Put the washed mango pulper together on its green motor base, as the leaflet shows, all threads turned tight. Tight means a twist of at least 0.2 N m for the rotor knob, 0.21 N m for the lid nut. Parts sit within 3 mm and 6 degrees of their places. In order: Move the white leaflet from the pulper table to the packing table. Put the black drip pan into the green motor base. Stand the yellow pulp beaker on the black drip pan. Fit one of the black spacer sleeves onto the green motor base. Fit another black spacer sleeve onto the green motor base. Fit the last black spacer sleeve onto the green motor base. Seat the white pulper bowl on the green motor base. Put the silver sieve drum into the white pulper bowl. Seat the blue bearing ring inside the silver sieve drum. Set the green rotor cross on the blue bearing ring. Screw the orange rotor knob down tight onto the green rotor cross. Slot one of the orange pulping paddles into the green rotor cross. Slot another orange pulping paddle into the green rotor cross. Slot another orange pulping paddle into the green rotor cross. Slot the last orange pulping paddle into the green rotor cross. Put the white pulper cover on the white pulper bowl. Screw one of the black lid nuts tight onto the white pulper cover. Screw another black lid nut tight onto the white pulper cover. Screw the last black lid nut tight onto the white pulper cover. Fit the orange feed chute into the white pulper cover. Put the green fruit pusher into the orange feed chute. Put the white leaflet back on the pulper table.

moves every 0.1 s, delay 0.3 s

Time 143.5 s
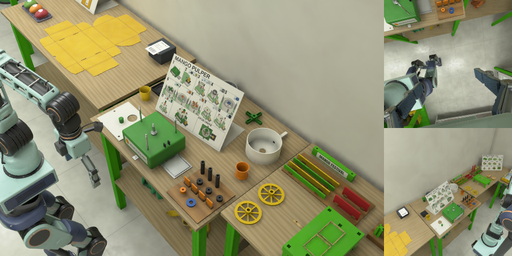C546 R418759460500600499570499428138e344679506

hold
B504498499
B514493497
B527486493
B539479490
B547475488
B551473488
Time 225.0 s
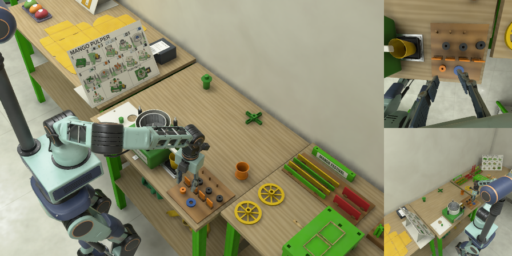C546 R500838506494600502587506450056e443722463

R501516498
R500508500499500499500
hold
R500500500
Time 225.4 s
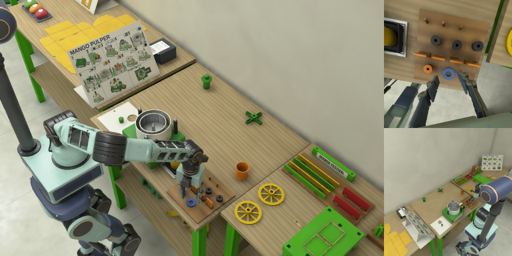C546 R503850500500600500592500460056e444728459

hold
R501501500
R501508500
R500514500
R500510500
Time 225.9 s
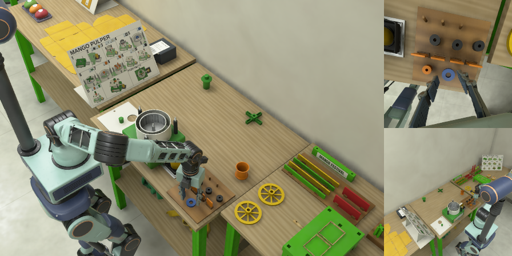C546 R503851500501600499592499460056e445729459

hold
R500500499
R500500500500500500460
R500500500500500500460
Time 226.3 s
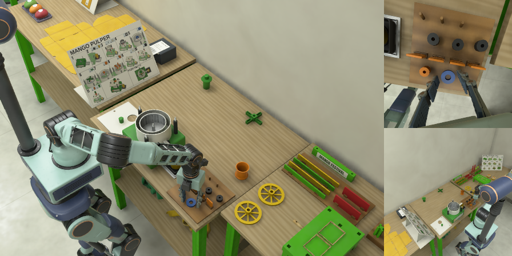C546 R504855500501600500592499460056e447731460

R500500500500500500460
R500500500500500500460e500503498
R500500500500500500490
R500500500500500500490
R500500500500500500490
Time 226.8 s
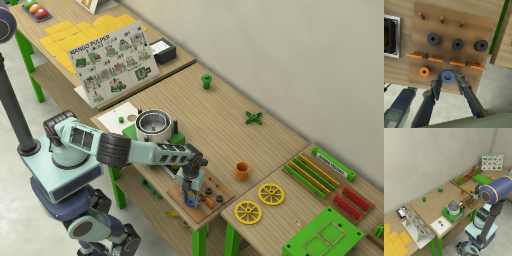C546 R504855500501600500592499460038e447731460

hold
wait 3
R500490500
R499478502
R493466513
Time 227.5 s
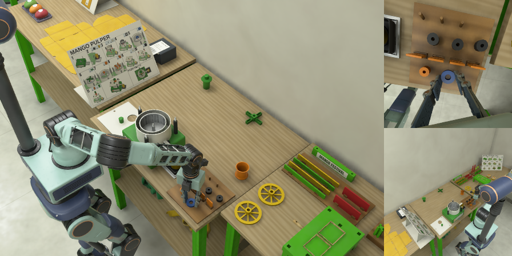C546 R504855500501600500592499460038e446732459

R487460524e488473509
R482461535e490473513
R478465542e493474517
R476470546e496476521
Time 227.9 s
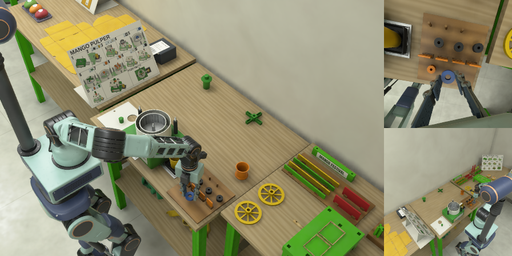C546 R502844503501600500592498460038e443725460

R475473547e497478522
R475474548e498480523
R475475548e498482523
R475475548e499484524
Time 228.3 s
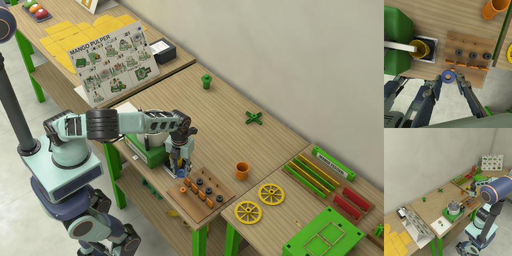C546 R492829521502600499592498460038e439713468

R475475549e499484525
R475475548e499486525
R475475548e499487526
R475476549e501489528
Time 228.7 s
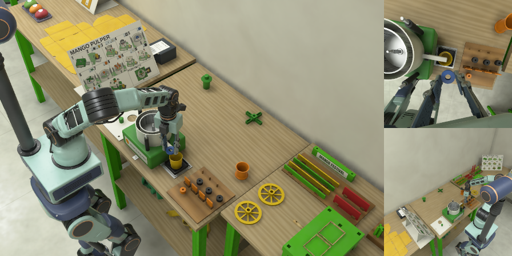C546 R481818542501600499592498460038e438704479

R475481549e504492529
R476493547
R479506542
R486519529
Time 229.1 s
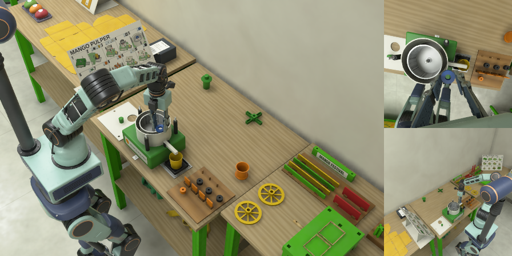C546 R469808563501600499592498460038e437698491

R492527515
R497526505e515510508
R499518501
R500508500
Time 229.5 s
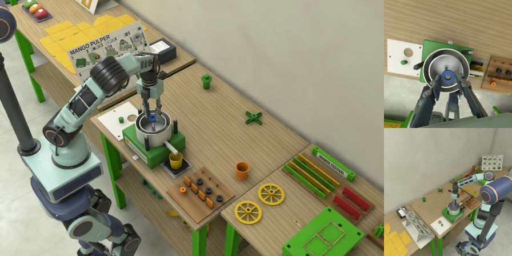C546 R461812579501600499592499460038e442697504

hold
hold
hold
R500507500
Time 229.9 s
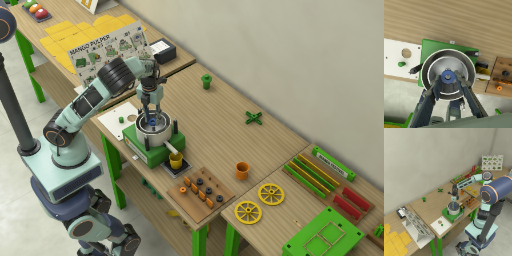C546 R461819580501600500592499460038e446701507

R500514500
R500514500
R500511499
R500510500
R501511500
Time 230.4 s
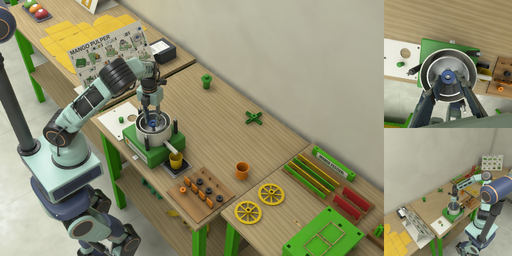C546 R461821580500600500592500460038e448702508

R500513500
R500514500
R500512500
R500510500
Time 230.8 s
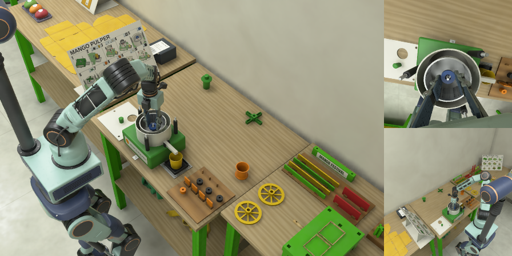C546 R461826579501600500592500460038e450703510

R500506500
Re503504499
hold
hold
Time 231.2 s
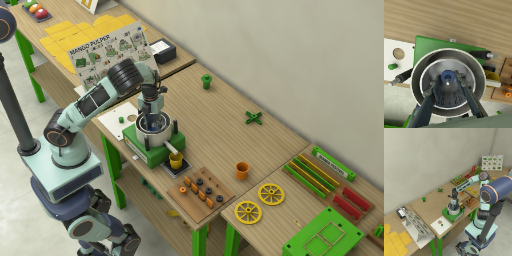C546 R461832579501600500592499460038e452706513

R500501500499500500512
hold
hold
hold
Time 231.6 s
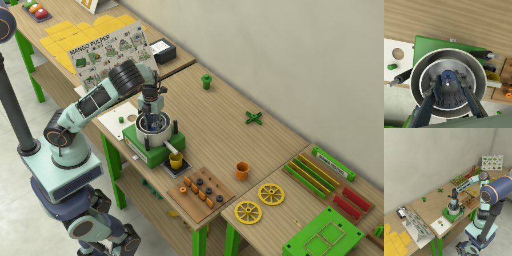C546 R461832580501600500592499460038e453706512

R500498500
R500488500
R501475500501501500500
R505458501501505500500
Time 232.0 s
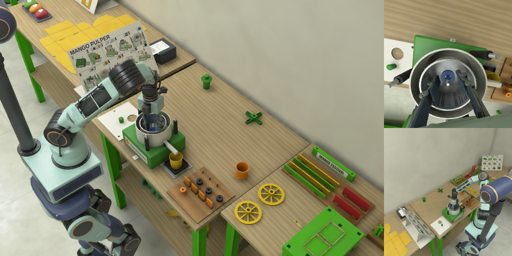C546 R461832579501600499592499460050e453706513

R511447504501510499500e475480485
R523449509503521497500e476483491
R536460513505532496494
R549479518508543496500
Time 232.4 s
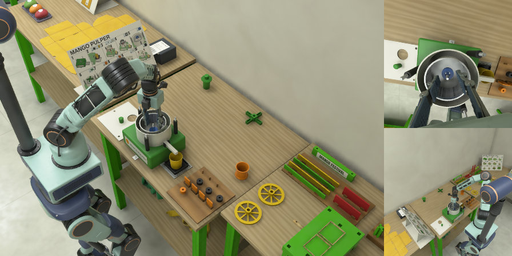C546 R462822580501600500590499457050e447701509

R558497521510551496500e506502519
R561511522512554497500e516509521
R562519522515555498500e519513523
R562521522516554498500e519515524
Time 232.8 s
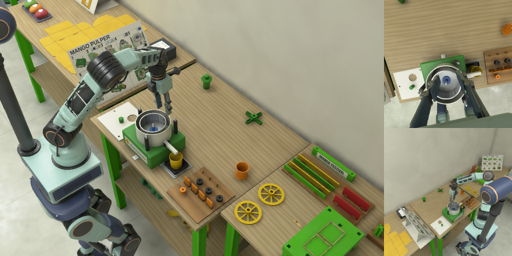C546 R476805585508600506562500422044e440695509

R562521522517553499500e519518525
R562522522519552500500e519520525
R562522522521552501500e519523526
R562522522523552503500
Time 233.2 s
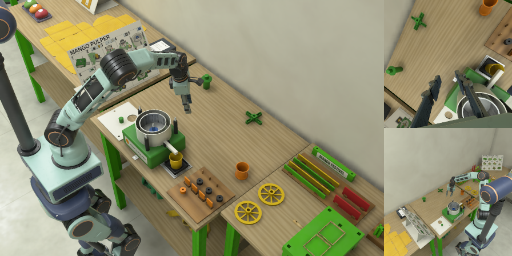C546 R502811595518597516487518402044e448701519

R561522522524551504500
R562522522526550506500
R561521523527548507500
R561521521528547508500e520546522
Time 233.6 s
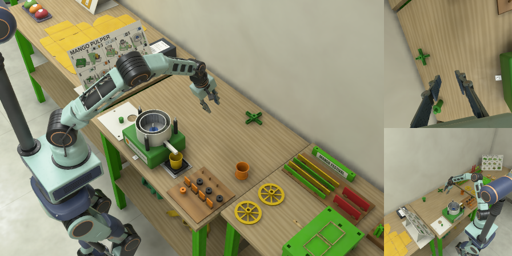C546 R529820604530592526424539448044e457712530

R558522521529545508500e518550520
R552526518527539508500e515553522
R543528516523532507500e508552525
R531530512517523505500e504548522
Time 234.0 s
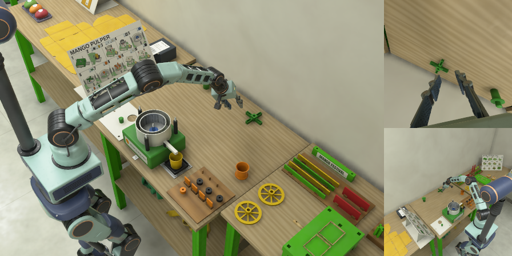C546 R555829614540585535409532527044e466730541

R518531508510513502500e503541514
R509526503505506500500e501528508
R503520501e502518502
R501511500e501509501
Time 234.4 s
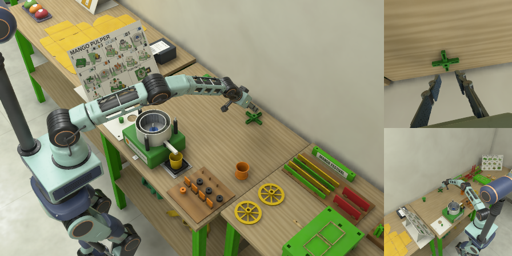C546 R574840621548578541432504573044e470753550

R500504500500501500500
hold
hold
hold
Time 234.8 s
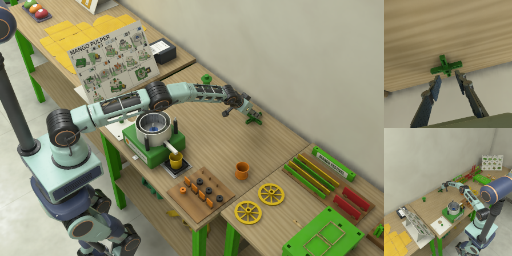C546 R576848622550576542435500576044e471762552

hold
R500501500
hold
hold
hold
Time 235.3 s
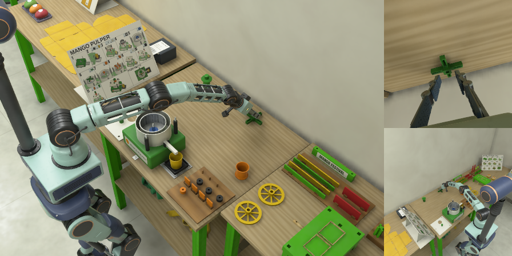C546 R576849622550576541436500577044e471762553

R500508501
R499515501501500500460
R499513500501500500460
R501504499500500500460
